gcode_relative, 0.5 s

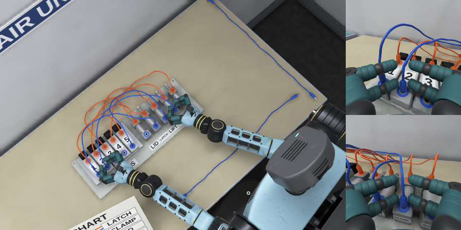R 584 -66 81, 98 9 -17, 9 -100 0, 14, tips 19 -15 109, 19 15 109, -19 15 109, -19 -15 109. L 633 281 82, 96 23 -18, 23 -97 0, 15, tips 19 15 109, 19 -16 109, -19 -15 109, -19 15 109. Base. Camera 130 343 1703, 24 -22 -94, -76 -64 -4

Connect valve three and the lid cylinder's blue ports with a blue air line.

T1 G91 G1 X-13.2 Y-1.2 Z3.4 A0.0 B0.0 C0.0 S13.3
T1 M100 (thumb) 0.0 1.5 -0.1
T1 M100 (ring) 0.0 0.5 -0.9
T2 G91 G1 X-12.3 Y-3.1 Z3.3 A0.0 B0.0 C0.0 S13.1
T2 M100 (index) 0.0 1.0 -0.1
T2 M100 (middle) 0.0 1.5 -0.1
T2 M100 (ring) 0.0 -1.4 -0.2
